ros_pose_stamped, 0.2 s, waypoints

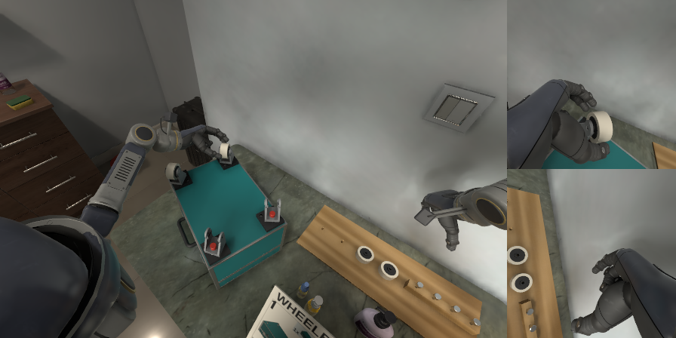R 511 -292 253, -6 -38 -92, 93 31 -19, 55, tips 15 -1 125, 15 94 125, 6 43 75, -10 40 66, -22 39 60. L 581 325 255, 18 -81 -56, -98 -21 0, 59, tips 16 -9 124, 24 -83 126, 6 -83 126, -10 -42 58, -22 -41 53. Base. Camera 109 29 746, 63 24 -74, 36 -93 0
right_pose: {position: {x: 0.5105, y: -0.2923, z: 0.2534}, orientation: {x: 0.560, y: 0.805, z: -0.175, w: 0.087}}
right_gripper: {position: 0.0547}
right_thumb: {thumb_x: 0.0147, thumb_y: -0.0012, thumb_z: 0.1246}
right_index: {index_x: 0.0149, index_y: 0.0937, index_z: 0.1252}
right_middle: {middle_x: 0.0060, middle_y: 0.0433, middle_z: 0.0747}
right_ring: {ring_x: -0.0099, ring_y: 0.0402, ring_z: 0.0663}
right_little: {little_x: -0.0216, little_y: 0.0391, little_z: 0.0599}
left_pose: {position: {x: 0.5814, y: 0.3250, z: 0.2551}, orientation: {x: 0.688, y: -0.555, z: 0.364, w: 0.293}}
left_gripper: {position: 0.0595}
left_thumb: {thumb_x: 0.0158, thumb_y: -0.0086, thumb_z: 0.1243}
left_index: {index_x: 0.0241, index_y: -0.0830, index_z: 0.1255}
left_middle: {middle_x: 0.0065, middle_y: -0.0831, middle_z: 0.1256}
left_ring: {ring_x: -0.0097, ring_y: -0.0423, ring_z: 0.0579}
left_little: {little_x: -0.0218, little_y: -0.0408, little_z: 0.0528}
base: {forward: 0.0000, left: 0.0000, turn_left: 0.000}

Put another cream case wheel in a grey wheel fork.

right_pose: {position: {x: 0.5176, y: -0.2682, z: 0.2021}, orientation: {x: 0.647, y: 0.724, z: -0.204, w: 0.125}}
right_gripper: {position: 0.0545}
right_thumb: {thumb_x: 0.0148, thumb_y: -0.0012, thumb_z: 0.1246}
right_index: {index_x: 0.0143, index_y: 0.0945, index_z: 0.1258}
right_middle: {middle_x: 0.0060, middle_y: 0.0432, middle_z: 0.0749}
right_ring: {ring_x: -0.0100, ring_y: 0.0410, ring_z: 0.0662}
right_little: {little_x: -0.0211, little_y: 0.0389, little_z: 0.0604}
left_pose: {position: {x: 0.5714, y: 0.3468, z: 0.2776}, orientation: {x: 0.673, y: -0.585, z: 0.349, w: 0.288}}
left_gripper: {position: 0.0629}
left_thumb: {thumb_x: 0.0148, thumb_y: -0.0077, thumb_z: 0.1243}
left_index: {index_x: 0.0241, index_y: -0.0855, index_z: 0.1255}
left_middle: {middle_x: 0.0065, middle_y: -0.0855, middle_z: 0.1255}
left_ring: {ring_x: -0.0097, ring_y: -0.0403, ring_z: 0.0641}
left_little: {little_x: -0.0213, little_y: -0.0393, little_z: 0.0559}
